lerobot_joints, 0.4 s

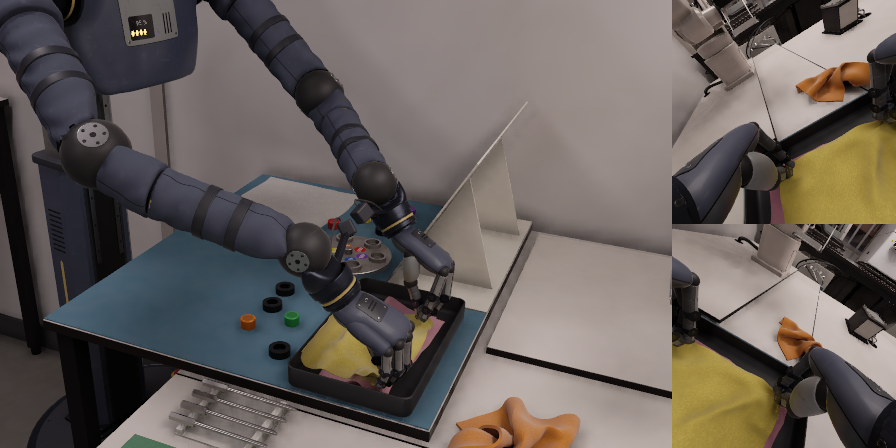R joints 54 18 -66 43 59 -33 14, 711 -146 39, 0 18 -98, 98 18 3, 0, tips 15 40 124, 21 48 125, 3 48 126, -13 47 122, -27 49 109. L joints 48 4 -62 51 12 -51 68, 679 19 40, 7 -16 -98, -98 -18 -3, 0, tips 14 -42 124, 22 -49 125, 4 -47 126, -13 -47 122, -28 -49 110. Torso joints 770. Base. Camera 1141 -940 670, -50 76 -41, 83 56 2
{"right_j1.pos": 54.0, "right_j2.pos": 17.9, "right_j3.pos": -65.5, "right_j4.pos": 42.8, "right_j5.pos": 59.0, "right_j6.pos": -32.9, "right_j7.pos": 14.3, "right_grip.pos": 0, "right_thumb_x.pos": 14.8, "right_thumb_y.pos": 39.8, "right_thumb_z.pos": 124.1, "right_index_x.pos": 21.5, "right_index_y.pos": 48.1, "right_index_z.pos": 124.9, "right_middle_x.pos": 2.9, "right_middle_y.pos": 47.9, "right_middle_z.pos": 126.3, "right_ring_x.pos": -12.6, "right_ring_y.pos": 47.0, "right_ring_z.pos": 121.6, "right_little_x.pos": -26.9, "right_little_y.pos": 49.0, "right_little_z.pos": 109.2, "left_j1.pos": 48.0, "left_j2.pos": 4.3, "left_j3.pos": -61.6, "left_j4.pos": 51.4, "left_j5.pos": 12.3, "left_j6.pos": -51.0, "left_j7.pos": 67.9, "left_grip.pos": 0, "left_thumb_x.pos": 13.8, "left_thumb_y.pos": -41.9, "left_thumb_z.pos": 124.5, "left_index_x.pos": 21.7, "left_index_y.pos": -48.7, "left_index_z.pos": 125.1, "left_middle_x.pos": 4.0, "left_middle_y.pos": -47.4, "left_middle_z.pos": 126.0, "left_ring_x.pos": -12.7, "left_ring_y.pos": -47.3, "left_ring_z.pos": 121.7, "left_little_x.pos": -27.9, "left_little_y.pos": -48.5, "left_little_z.pos": 109.6, "t1.pos": 769.6, "forward.pos": 0.0, "left.pos": 0.0, "turn_left.pos": 0.0}

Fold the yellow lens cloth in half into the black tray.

{"right_j1.pos": 54.6, "right_j2.pos": 20.9, "right_j3.pos": -66.5, "right_j4.pos": 48.9, "right_j5.pos": 56.9, "right_j6.pos": -35.3, "right_j7.pos": 19.1, "right_grip.pos": 1, "right_thumb_x.pos": 15.9, "right_thumb_y.pos": 44.8, "right_thumb_z.pos": 123.1, "right_index_x.pos": 20.5, "right_index_y.pos": 44.5, "right_index_z.pos": 123.8, "right_middle_x.pos": 3.8, "right_middle_y.pos": 44.8, "right_middle_z.pos": 124.3, "right_ring_x.pos": -12.6, "right_ring_y.pos": 47.7, "right_ring_z.pos": 121.6, "right_little_x.pos": -27.4, "right_little_y.pos": 49.5, "right_little_z.pos": 109.3, "left_j1.pos": 48.0, "left_j2.pos": 5.9, "left_j3.pos": -61.0, "left_j4.pos": 56.3, "left_j5.pos": 12.8, "left_j6.pos": -54.6, "left_j7.pos": 67.7, "left_grip.pos": 0, "left_thumb_x.pos": 14.8, "left_thumb_y.pos": -44.9, "left_thumb_z.pos": 123.5, "left_index_x.pos": 20.7, "left_index_y.pos": -49.7, "left_index_z.pos": 125.1, "left_middle_x.pos": 4.0, "left_middle_y.pos": -49.4, "left_middle_z.pos": 125.0, "left_ring_x.pos": -12.7, "left_ring_y.pos": -51.3, "left_ring_z.pos": 121.7, "left_little_x.pos": -27.9, "left_little_y.pos": -52.5, "left_little_z.pos": 109.6, "t1.pos": 769.3, "forward.pos": 0.0, "left.pos": 0.0, "turn_left.pos": 0.0}
